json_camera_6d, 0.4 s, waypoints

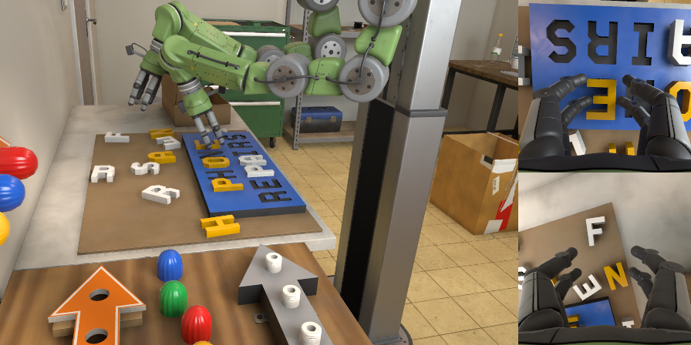R -344 -211 1341, -41 86 30, -3 -34 94, 77, tips 18 -47 147, 18 46 147, -18 46 147, -18 -46 147. L -130 -94 1285, 33 82 46, 27 39 -88, 50, tips 18 33 147, 18 -33 147, -18 -27 145, -18 28 145. Base. Camera 1292, 6 -92 -39
{"right": {"position": [-0.344, -0.211, 1.341], "rotation": [-0.910, -0.379, -0.166, -0.031, -0.337, 0.941], "gripper": 0.077, "thumb": [0.018, -0.047, 0.147], "index": [0.018, 0.046, 0.147], "middle": [-0.018, 0.046, 0.147], "ring": [-0.018, -0.046, 0.147]}, "left": {"position": [-0.130, -0.094, 1.285], "rotation": [0.907, -0.410, 0.092, 0.266, 0.391, -0.881], "gripper": 0.050, "thumb": [0.018, 0.033, 0.147], "index": [0.018, -0.033, 0.147], "middle": [-0.018, -0.027, 0.145], "ring": [-0.018, 0.028, 0.145]}, "base": [0.000, 0.000, 0.000]}

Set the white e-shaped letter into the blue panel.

{"right": {"position": [-0.344, -0.211, 1.341], "rotation": [-0.910, -0.380, -0.166, -0.031, -0.338, 0.941], "gripper": 0.077, "thumb": [0.018, -0.047, 0.147], "index": [0.018, 0.047, 0.147], "middle": [-0.018, 0.047, 0.147], "ring": [-0.018, -0.047, 0.147]}, "left": {"position": [-0.129, -0.108, 1.279], "rotation": [0.907, -0.410, 0.092, 0.266, 0.390, -0.881], "gripper": 0.051, "thumb": [0.018, 0.033, 0.147], "index": [0.018, -0.034, 0.147], "middle": [-0.018, -0.033, 0.147], "ring": [-0.018, 0.033, 0.147]}, "base": [0.000, 0.000, 0.000]}
